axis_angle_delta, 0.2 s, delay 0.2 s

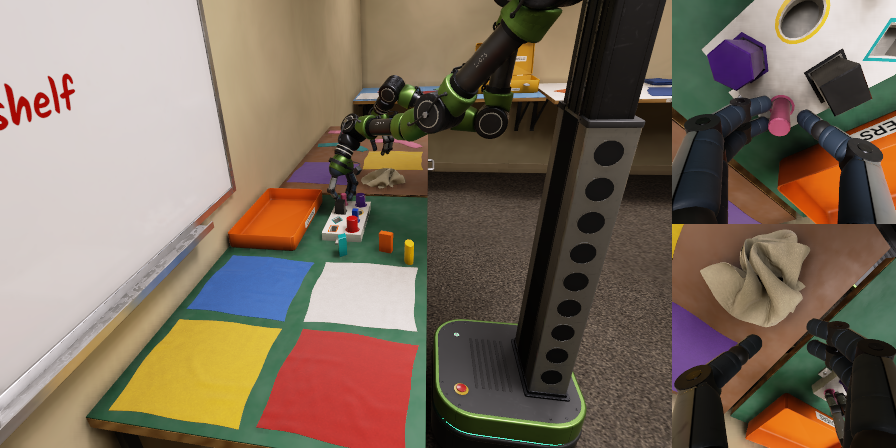R 473 -341 152, -1 0 -100, -70 71 1, 43, tips 0 -30 145, 12 30 147, -12 30 147. L 575 -98 56, 0 -3 -100, 62 78 -3, 25, tips 0 22 145, 12 -20 146, -12 -21 146. Base. Camera 314 1162 614, 20 -87 -46, -98 -20 -6

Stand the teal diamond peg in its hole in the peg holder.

right position: 0.0 0.0 0.0; rotation: -0.99 -0.11 -0.02 0.1; thumb: 0.0 0.0 0.0; index: 0.0 0.0 0.0; middle: 0.0 0.0 0.0
left position: 0.0 0.0 0.5; gripper: 3.1; thumb: 0.0 0.3 0.0; index: 0.0 -0.4 0.0; middle: 0.0 -0.4 0.0
base: 0.0 0.0 0.0
